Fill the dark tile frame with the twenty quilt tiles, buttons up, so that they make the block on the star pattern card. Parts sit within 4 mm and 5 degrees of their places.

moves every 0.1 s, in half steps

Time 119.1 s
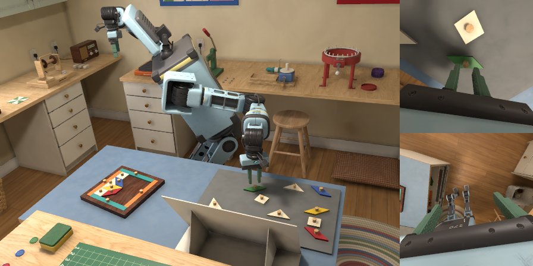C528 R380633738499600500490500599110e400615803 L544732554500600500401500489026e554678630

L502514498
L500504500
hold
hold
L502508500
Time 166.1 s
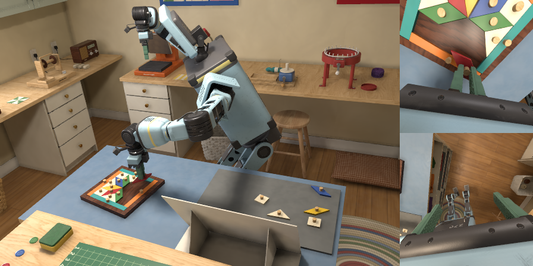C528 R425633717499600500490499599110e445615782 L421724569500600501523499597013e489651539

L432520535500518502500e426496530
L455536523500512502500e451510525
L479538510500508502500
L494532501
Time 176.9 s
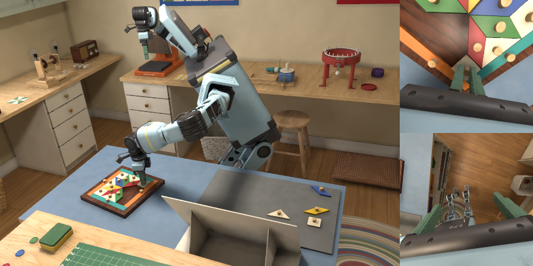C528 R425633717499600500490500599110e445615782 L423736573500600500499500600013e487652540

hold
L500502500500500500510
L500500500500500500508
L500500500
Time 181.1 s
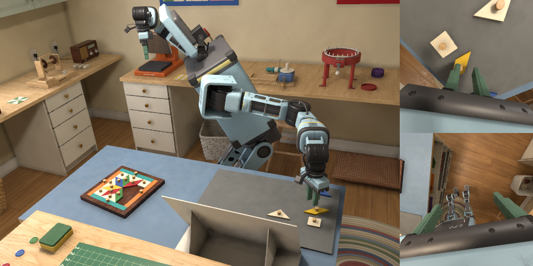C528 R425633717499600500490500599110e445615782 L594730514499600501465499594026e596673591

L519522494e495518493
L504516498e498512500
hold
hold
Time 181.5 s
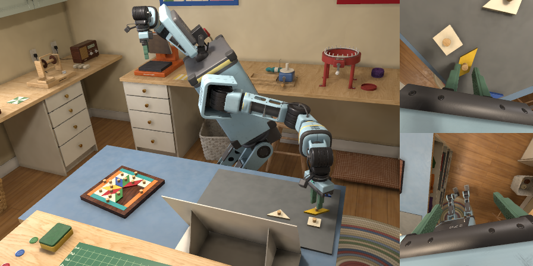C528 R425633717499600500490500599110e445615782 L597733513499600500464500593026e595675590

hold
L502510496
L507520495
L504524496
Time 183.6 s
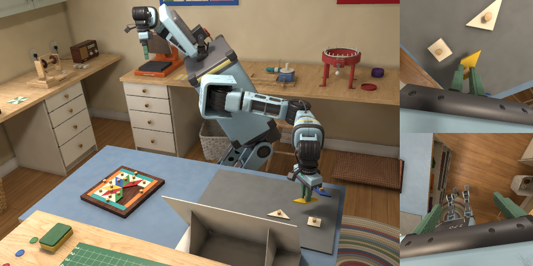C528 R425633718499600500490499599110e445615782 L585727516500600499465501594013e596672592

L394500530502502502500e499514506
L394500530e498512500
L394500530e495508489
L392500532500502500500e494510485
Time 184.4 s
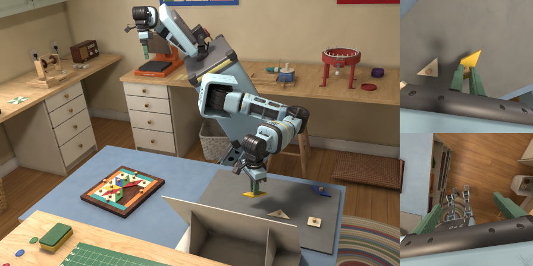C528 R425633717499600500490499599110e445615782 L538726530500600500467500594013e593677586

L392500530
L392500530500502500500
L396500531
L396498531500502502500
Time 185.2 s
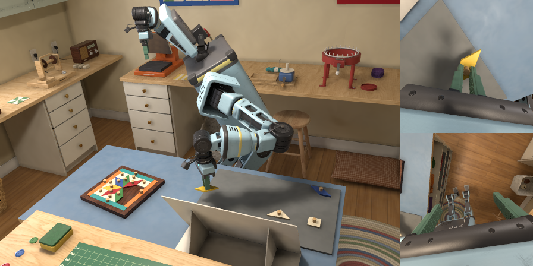C528 R425633717499600500490499599110e445615782 L491725543500600500469500595013e569679555

L394498530500502502500
L396498531
L396498529
L394498530502502500500
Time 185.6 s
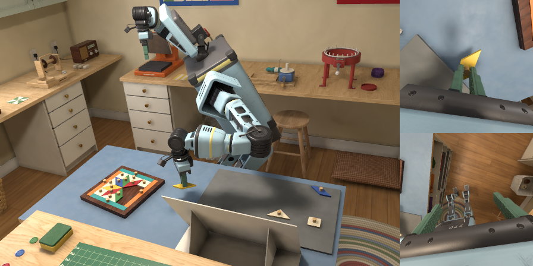C528 R425633717499600500490499599110e445615782 L468725550500600500470500595013e547674540

L394500530
L394500530500502502500
L394498530
L394498530500502502500e380444497
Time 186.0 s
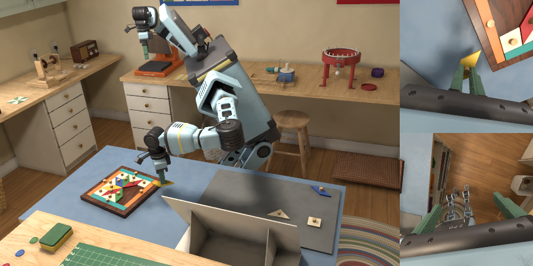C528 R425633717499600500490499599110e445615782 L447725556500600500471500596013e520661534

Re498504498 L392498530e381454507
L394500530502502500500e385462517
L396500531e388468526
L402502527500502502500
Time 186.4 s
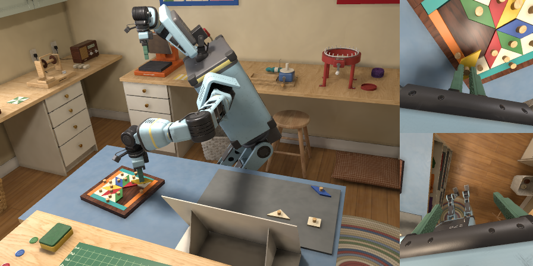C528 R425633717499600500490499599110e445616782 L421724564500600501473499596013e494652537

L423518522500502502500
L448536514
L475538507
L494532501
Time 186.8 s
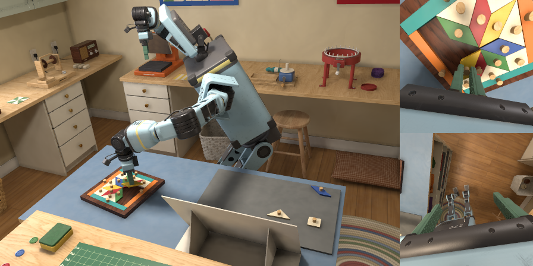C528 R425633717499600500490499599110e445615782 L411731566500600500473500596013e480651543

L500518498
hold
hold
hold
L504504498
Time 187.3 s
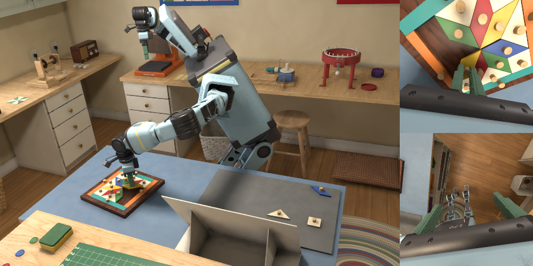C528 R425633717499600500490500599110e445615782 L411733566499600500473499596013e480652543

L506508499500502500500
L504512498
L502514500
L502512502
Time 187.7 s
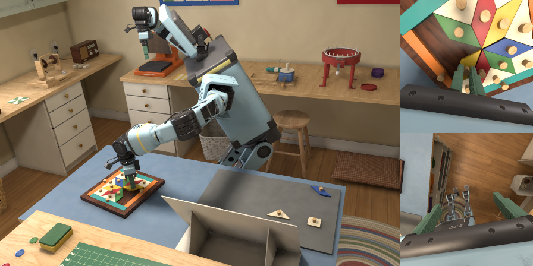C528 R425633717499600500490500599110e445615782 L412735566500600500474500597013e480652543

L504508504
hold
L500502502500500500510
L500500500500500500508
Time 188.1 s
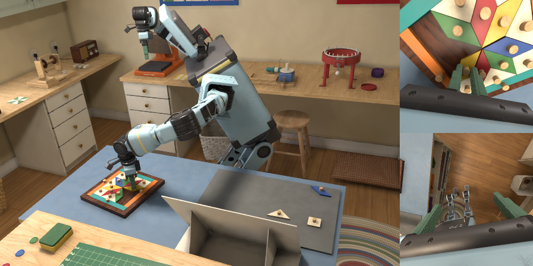C528 R425633717499600500490500599110e445615782 L412736567500600500474500597023e480653543

L500500500
hold
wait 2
L500480500
L506462499500502500500
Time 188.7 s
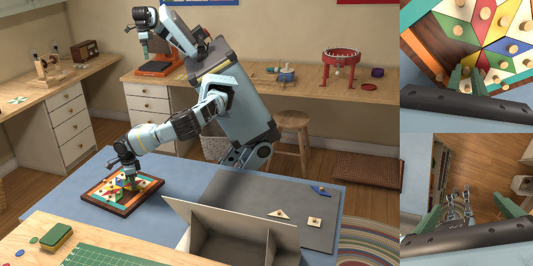C528 R425633717499600500490500599110e445615782 L412734567500600500474500597021e480652543

L531460489500508500500e542496481
L561468477500516500505e570508470
L582480467500520500500
L595492464500520500500
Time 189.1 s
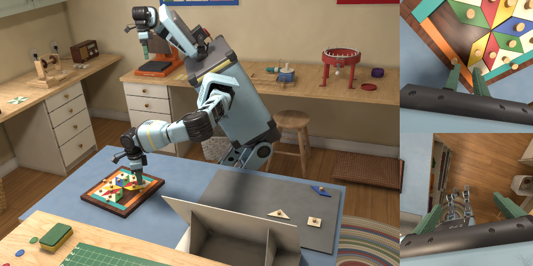C528 R425633717499600500490500599110e445615782 L424727562499600500484500599026e495653537

L601502463500522500500
L601502463500522498500
L599500463500522498500
L599500463500522500500
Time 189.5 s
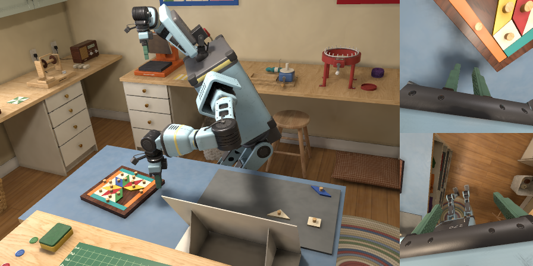C528 R425633717499600500490500599110e445615782 L446728554499600500501500600026e520661534

L601502463500522500500
L601502463500520498500e610550528
L599500461500520498500e607538536
L599500461500522498500e602532544
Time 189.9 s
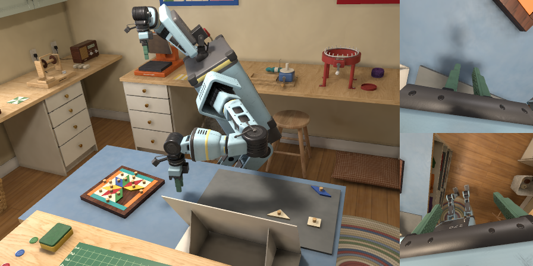C528 R425633717499600500490500599110e445616782 L469728546499600501517499598026e546673540

L599500463498522498500
L601502461498522500500
L601502463500522500500
L601500463500522498500
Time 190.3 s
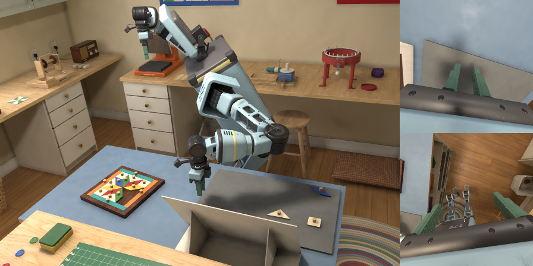C528 R425633717499600500490500599110e445616782 L491728537499600501534500594026e567679553

L601500461500522498500
L599502461500522498500
L599502463500522500500e554486556
L601500463500522500500
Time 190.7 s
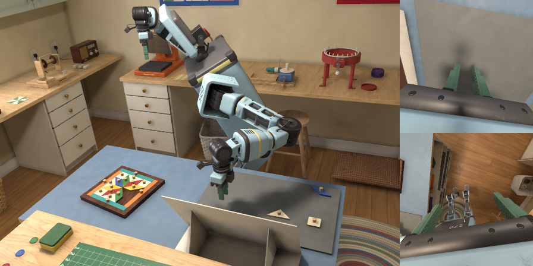C528 R425633717499600500490500599110e445616782 L513729529499600501549499587026e581678566

L601500463500522498500
L599500463500522498500
L601502461498522500500
L601502461498522500500
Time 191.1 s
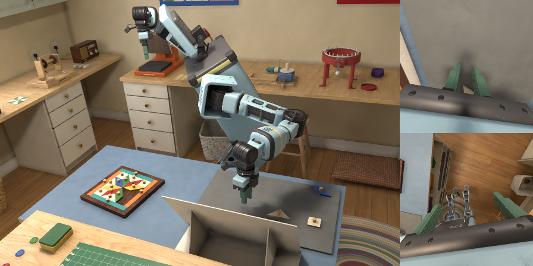C528 R425633717499600500490500599110e445616782 L535729521500600501563500578026e589675576

L599500463500522500500
L592500466500520500500
L580504469500518498500e506508515
L563510475498514498500e499528510
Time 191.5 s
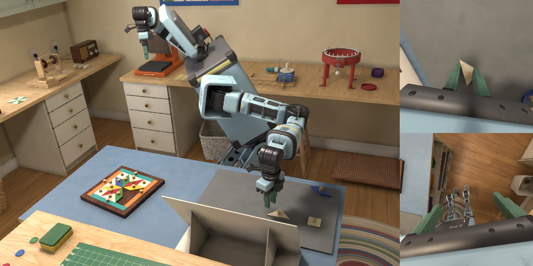C528 R425633718499600500490500599110e445616782 L556729513500600501574500567026e591674581

L538518484498510500500e497526506
L519522494500506500500e498514502
L506516499e498508500
hold
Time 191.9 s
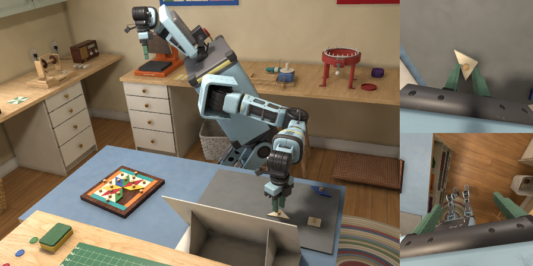C528 R425633717499600500490500599110e445616782 L561733511500600501577500564026e591678582

hold
hold
L502508498
L504518496
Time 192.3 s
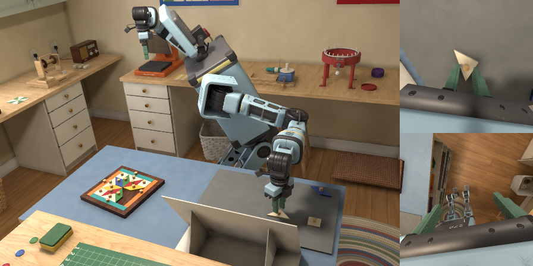C528 R425633718499600500490500599110e445616782 L562734511500600501577500564026e591678582

L502522498
L500522500
L500514500
L500506500
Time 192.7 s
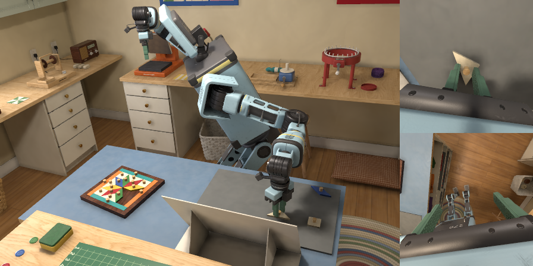C528 R425633717499600500490500599110e445616782 L562738511500600501577500564026e591680582

hold
hold
L500500500500500500474
hold
hold
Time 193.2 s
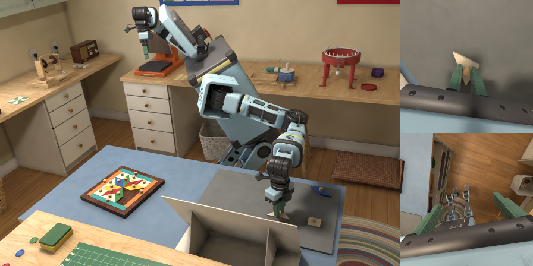C528 R425633717499600500490500599110e445616782 L562738511500600501577500564014e591680582

hold
hold
hold
L500480500
L496460502500496500500
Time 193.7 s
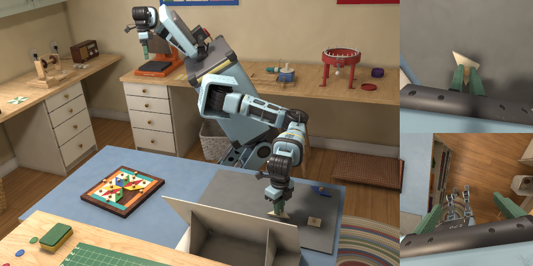C528 R425633717499600500490499599110e445616782 L562735511500600501577500564013e591679582

L477448507500488500500
L452448515500482500500e499488492
L425466524500476500500e493502487
L404488530500474500500e485512476
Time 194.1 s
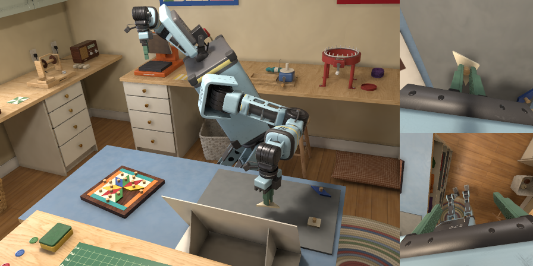C528 R425633718499600500490499599110e445615782 L549727515500600500566500575013e591677580

L398498533502474500500e479516470
L396498533500474500500e474516463
L396500533500472500500
L396500533500472502500
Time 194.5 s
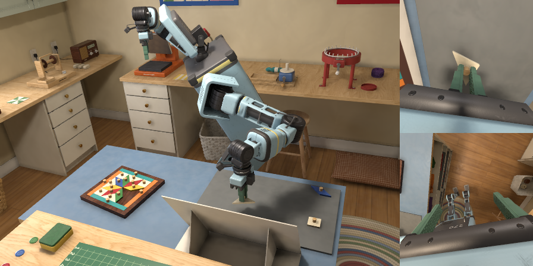C528 R425633718499600500490499599110e445616782 L526726522501600500550500587013e585680573

L396498533502474502500
L398498533502474500500
L398498533500472500500
L398498533500472502500
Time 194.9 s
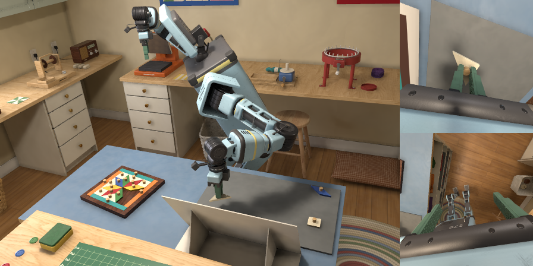C528 R425633717499600500490499599110e445616782 L506726528501600501533499594013e575682561

L396498533500474502500
L396500533500474500500
L398500533500472500500
L398498533500472502500
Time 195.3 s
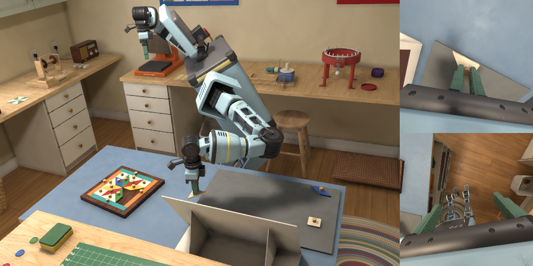C528 R425633717499600500490499599110e445616782 L480725537500600500511500599013e558680547

L398498533500474502500
L398498533500474502500
L396498533500472502500
L396498533500472500500
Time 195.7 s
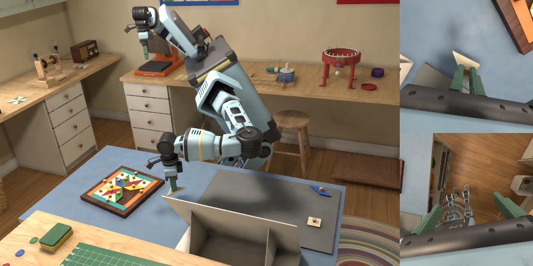C528 R425633717499600500490499599110e445616782 L457725544500600500490500600013e537672537

L396498533500474500500
L398498533500474502500
L398498533502474502500
L396498533502474502500e386442509
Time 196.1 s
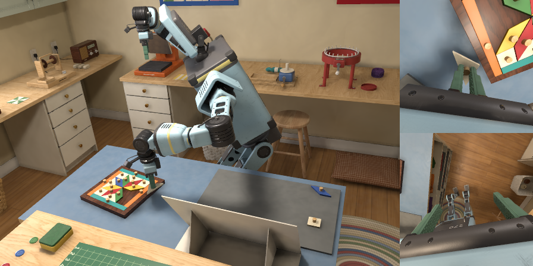C528 R425633717499600500490499599110e445616782 L435724551500600500471500596013e511656534

L398500531500474502500e391458520
L404504532500474502500e396470527
L425518524500480502500
L450534517500488502500
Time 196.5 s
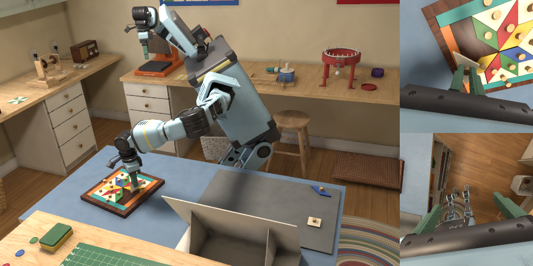C528 R425633718499600500490499599110e445615782 L417726557500600500456500590013e489649539

L477538507500494500500
L494532501
L500518498
hold
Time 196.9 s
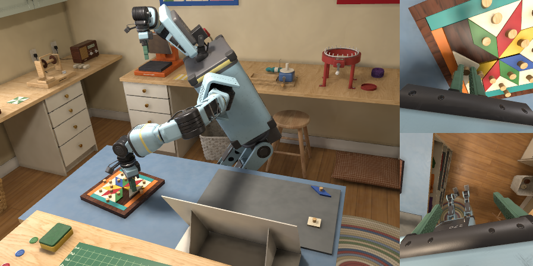C528 R425633717499600500490499599110e445616782 L414733557500600500454500589013e484650541

hold
L504504498
L504508496
L504512498
L502512500
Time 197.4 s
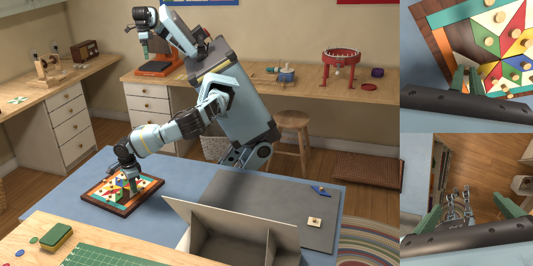C528 R425633717499600500490500599110e445615782 L415734557500600500454500589013e485650541

L504510504
L506508505
hold
L502502500500500500510
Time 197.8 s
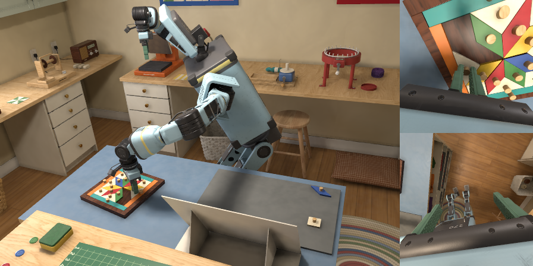C528 R425633718499600500490500599110e445616782 L416736558500600500454500589013e485651541

L500500500500500500508
hold
hold
hold
hold
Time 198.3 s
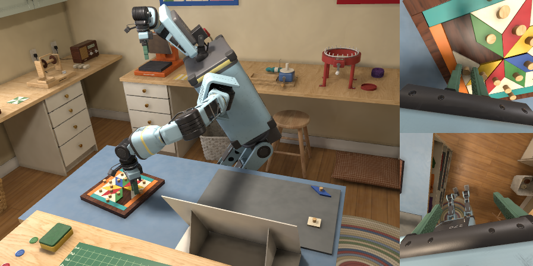C528 R425633717499600500490500599110e445616782 L416736558500600500454500589021e485651541

L500480500
L506462499
L533460496
L566468489500498500505
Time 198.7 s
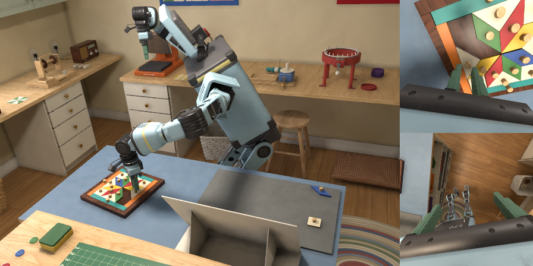C528 R425633718499600500490500599110e445616782 L419730557500600500454500589021e489649539

L589482482
L601494481
L607500482
L607502482
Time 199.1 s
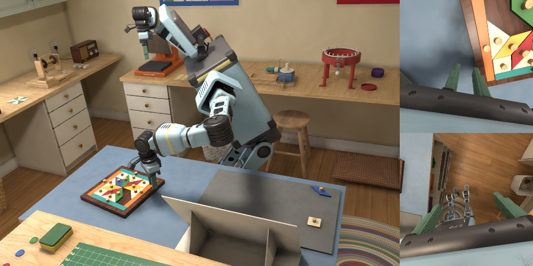C528 R425633717499600500490500599110e445616782 L440727553499600500453500588026e513657534

L607502480e624574506
L607502480
L607502480500498498500
L607500480
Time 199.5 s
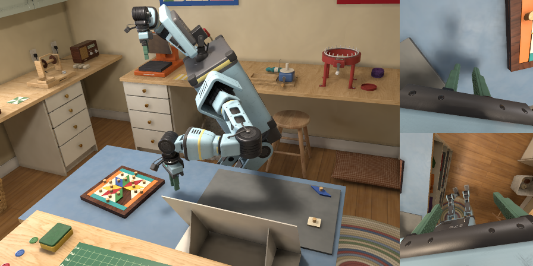C528 R425633717499600500490500599110e445616782 L461728550499600500453499588026e540674538

L605500482
L607500482e604534560
L606502484
L608502486
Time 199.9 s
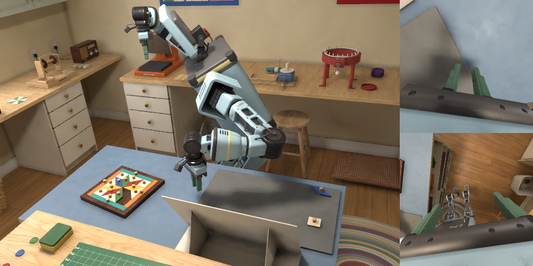C528 R425633717499600500490500599110e445616782 L487728546499600501452499588026e564683552

L608500486
L606500488500498500500
L606502490
L608502492
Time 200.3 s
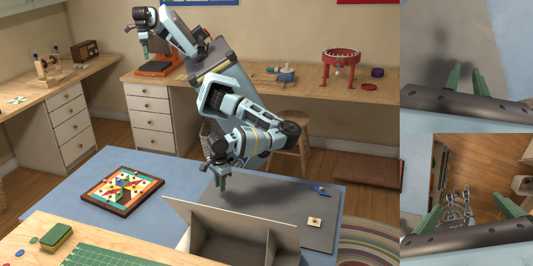C528 R425633717499600500490500599110e445616782 L511728543499600501451499587026e582685571

L608500492
L607500494
L605500496498498498500
L605500496
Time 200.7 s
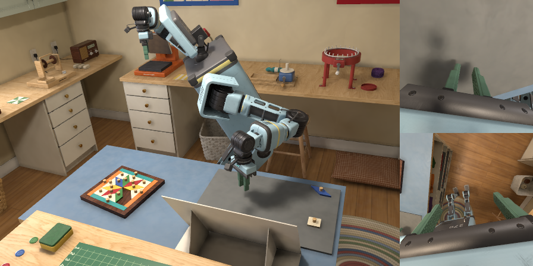C528 R425633717499600500490500599110e445616782 L535728542499600500451499587026e594682591

L607502496
L607502500
L607500500
L606500502
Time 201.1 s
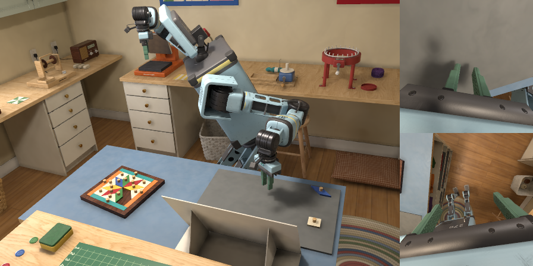C528 R425633717499600500490500599110e445616782 L556729541499600500451500587026e598678608

L606500502500498500500
L606500502e504488539
L606500502e502490532
L606502502e502490522
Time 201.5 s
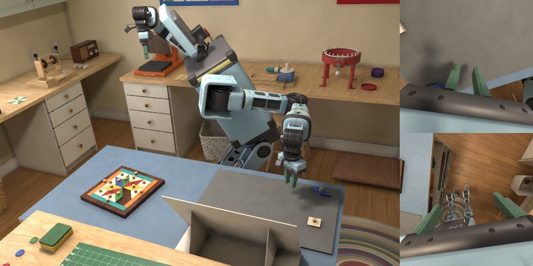C528 R425633717499600500490500599110e445615782 L582729542499600500450499587026e600675617

L606502502e502490518
L600500503500498498500e501494510
L586504502
L570510502
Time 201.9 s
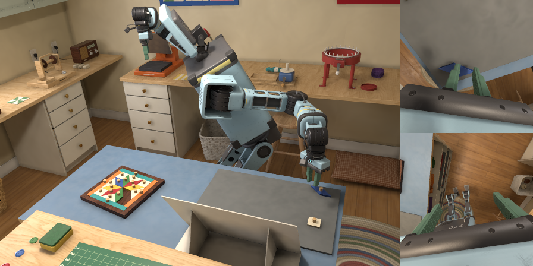C528 R425634718500600500490499599110e445616782 L604730543499600500449499586026e600674619

L542516499
L520522500
L506516501
hold
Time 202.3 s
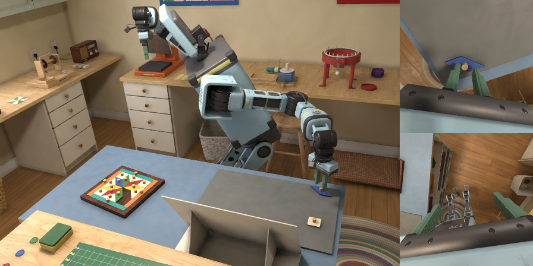C528 R425633717499600500490500599110e445615782 L610733543499600500449499586026e600674619

hold
hold
L502510496
L504518496
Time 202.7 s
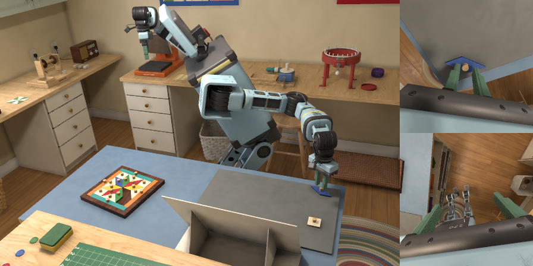C528 R425633718499600500490500599110e445615782 L610735542500600500449500586026e600675618

L502522496
L502522498
L500514500
L500506500
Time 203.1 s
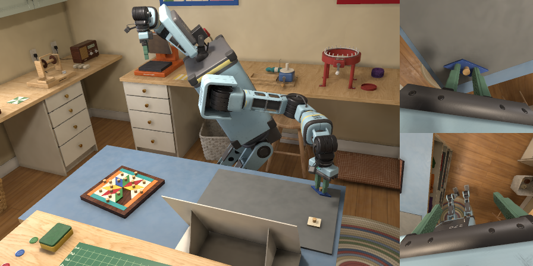C528 R425633717499600500490500599110e445616782 L611739542499600500449500586026e599677618

hold
hold
L500500500500500500474
hold
